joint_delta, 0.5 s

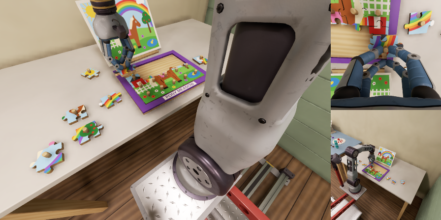R joints -4 3 113 0 63 -89, 727 34 82, 0 1 -100, -5 100 1, 7, tips 18 -11 147, 18 12 147, -18 6 146, -18 -6 146. Torso joints 124. Base. Camera 302 146 328, 49 -36 -79, -59 -81 0

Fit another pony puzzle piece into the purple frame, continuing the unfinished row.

R606489546498464429493t500507497i500490496m500494497r500507497
